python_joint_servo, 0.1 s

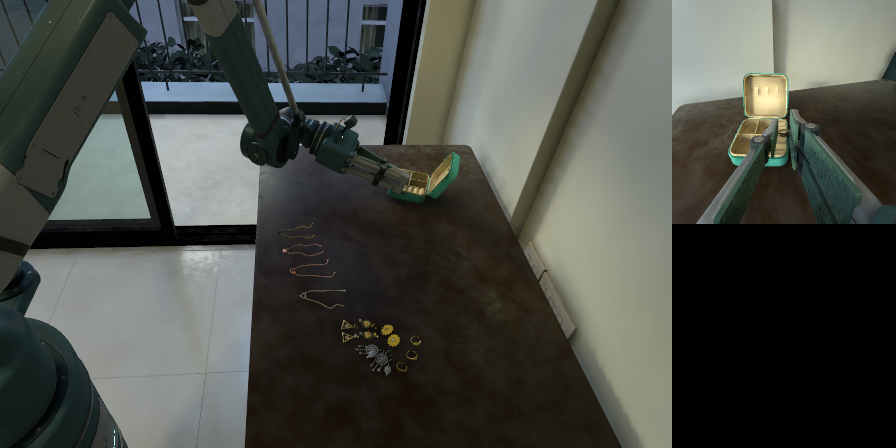R joints -59 57 155 -71 80 -94, 727 607 62, 89 -33 -32, -34 -94 0, 19. Torso joints 131. Camera 451 -362 806, 9 73 -68, 100 -8 5
arm.servo_j([-1.026, 0.990, 2.709, -1.243, 1.389, -1.635])
arm.gripper.move(0.019)
torso.move(0.131)

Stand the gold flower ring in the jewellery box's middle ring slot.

arm.servo_j([-0.988, 0.891, 2.623, -1.035, 1.367, -1.689])
arm.gripper.move(0.017)
